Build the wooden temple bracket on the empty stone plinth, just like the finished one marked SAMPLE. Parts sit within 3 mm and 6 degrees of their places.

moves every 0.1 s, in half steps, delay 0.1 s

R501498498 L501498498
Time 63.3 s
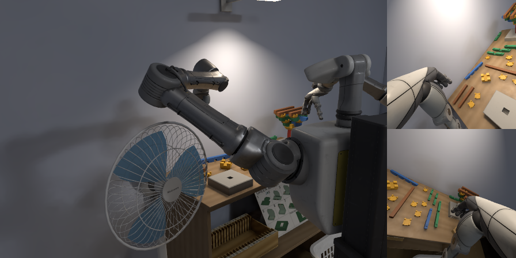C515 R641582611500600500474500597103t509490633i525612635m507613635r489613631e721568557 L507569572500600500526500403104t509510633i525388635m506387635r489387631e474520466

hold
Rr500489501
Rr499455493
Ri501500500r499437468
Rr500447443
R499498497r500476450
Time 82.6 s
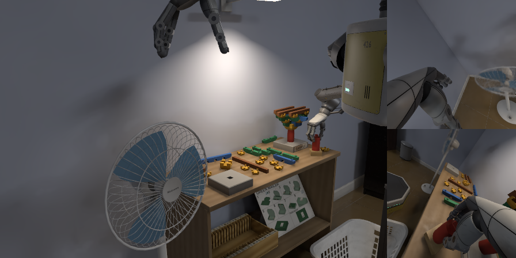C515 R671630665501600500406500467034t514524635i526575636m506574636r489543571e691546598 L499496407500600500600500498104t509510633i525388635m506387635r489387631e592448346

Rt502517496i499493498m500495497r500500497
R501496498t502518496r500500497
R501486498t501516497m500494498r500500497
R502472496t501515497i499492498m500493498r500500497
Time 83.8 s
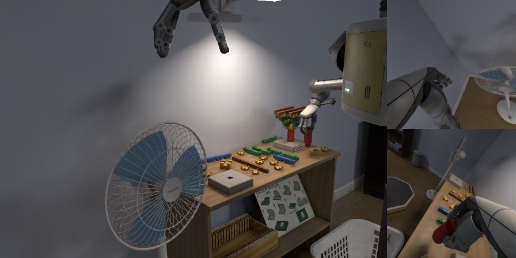C515 R652615652501600500412501452031t515526634i526574635m506573635r489545561e703539592 L499496407500600500600500498104t509510633i525388635m506387635r489387631e592448346

R408484438499476502500t502521494i498489497e494496508
R409486436499478502500t502521494
R409488436499478502500t502521494i498488497
R407490435499478502500t502521494
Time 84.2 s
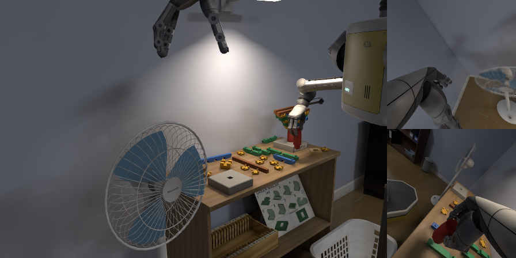C515 R633612639501600501422501438031t515527634i526575635m506573635r489547560e702538593 L499496407500600500600500498104t509510633i525388635m506387635r489387631e592448346

R407492435499478502500t502521494
R408492438497478501500t502521494
R408492438499476502500t501520494i498487497m500494498
R409494436499476502500t501520495m501496499
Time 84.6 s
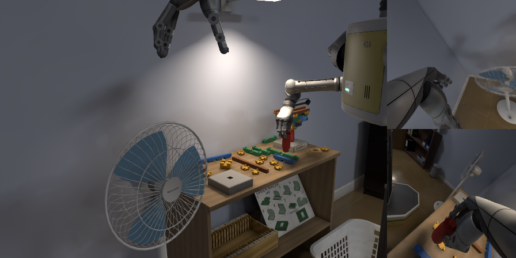C515 R613611626501600500433501426028t515527634i526575635m506570634r489547560e696540597 L499496407500600500600500498104t509510633i525388635m506387635r489387631e592448346

R409496436499478502500t501520495
R409496436499478502500t501520494i498486496
R409498436499478502500t501519494
R409498436499478502500t501519494
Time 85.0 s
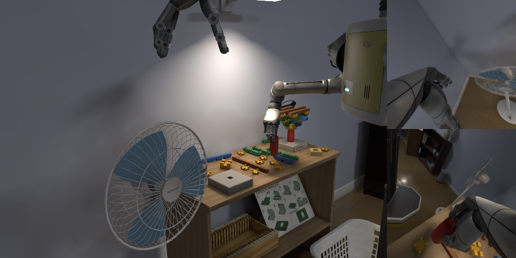C515 R593610613501600500447501415028t515528634i527575636m507570635r489547560e684544604 L499496407500600500600500498104t509510633i525388635m506387635r489387631e592448346

R409500436499480502500t501519494
R409500436499484502500t501520495
R409500436499490502500t501519495
R411498437t501519495
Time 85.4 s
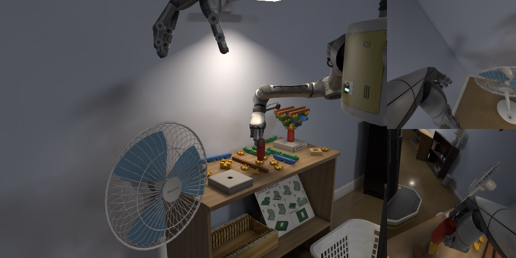C515 R573611600501600500459500409028t515528634i527575635m507570634r489547560e667549610 L499496407500600500600500498104t509510633i525388635m506387635r489387631e592448346

R411500437t501520494
R409502436t501520494
R411504437t501520494
R414506439t501520495
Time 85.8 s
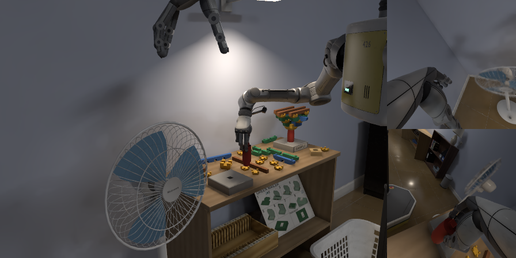C515 R553612586501600500459500409028t515528634i527575635m507570634r489547560e649555611 L499496407500600500600500498104t509510633i525388635m506387635r489387631e592448346

R426510447t501519495
R439514456t501519495
R459518470t502520494
R476520481t502520494
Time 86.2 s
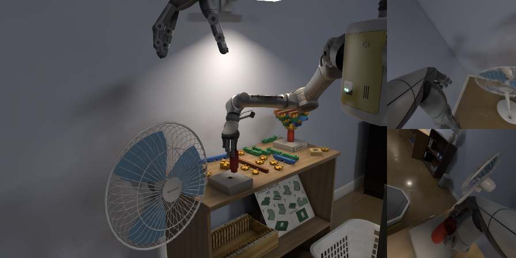C515 R538615576501600500459500409029t515528634i527575635m507570634r489547560e633562608 L499497407500600500600500498104t509510633i525388635m506387635r489387631e592448345

R491514491t502520494
Rt502519495i497485496
Rt502519495
Rt502519495
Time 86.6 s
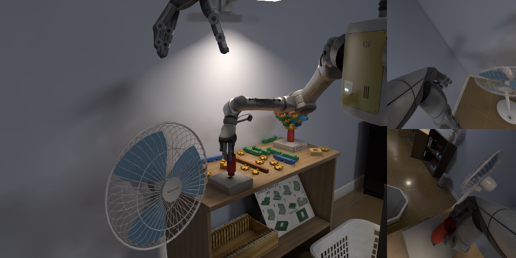C515 R536618575500600500459500409028t515528634i526575635m507570634r489547560e630564606 L499496407500600500600500498104t509510633i525388635m506387635r489387631e592448345

Rt502520494
Rt502520494
Rt502520494
Rt502519495
Rt502519495
R495498506497498496500t502519495
R490496511496498496500t502520495
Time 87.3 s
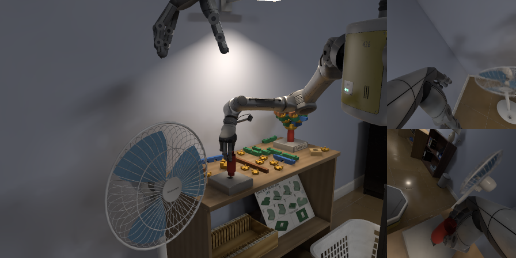C515 R536618575501600499459500409029t515528634i526575635m507570634r489547560e630564606 L499496407500600500600500498104t509510633i525388635m506387635r489387631e592448345

R491496509t502520495
R496498503498500499500t502520494
Rt502520494
Rt502520494
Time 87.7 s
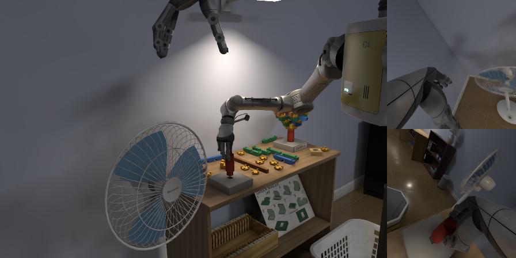C515 R534618576503600497460498408029t515528634i526575635m507570635r489547560e627564606 L499497407500600500600500498104t509510633i525388635m506387635r489387631e592448345

Rt502519495
Rt502519495
Rt502519495m500496499
Rt502519495
R503498499t502520495
R503504499t502519495
R503510499t502520495
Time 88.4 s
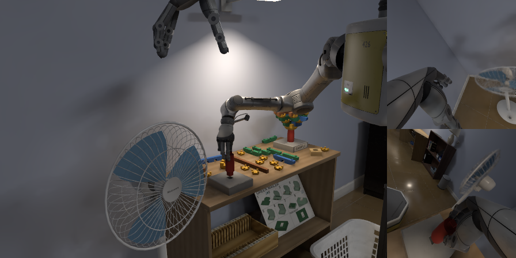C515 R534618576503600497460498408029t515528634i526575635m507570635r489547560e627564606 L499497407500600500600500498104t509510633i525388635m506387635r489387631e592448345

R501510498t502520494
R501508498t502520495
R501508498t502520495
R503508499t502520495
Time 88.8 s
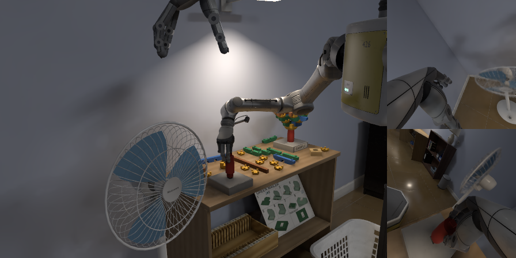C515 R534620576503600497460498408029t515528634i526575635m507570635r489547560e626564605 L499496407500600500600500498104t509510633i525388635m506387635r489387631e592448345

R503512499t502520495
R503518499t502520494
R503520499t502520494
R503518499t502520495
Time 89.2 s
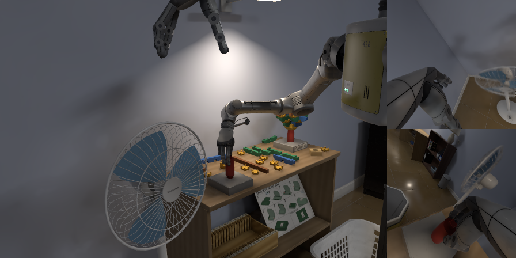C515 R534623576503600497460498408029t515528634i526575635m507570635r489547560e626566604 L499496407500600500600500498104t509510633i525388635m506387635r489387631e592448345

R503514499t502519495
R503508499t502519495
Rt502520495
Rt502519495
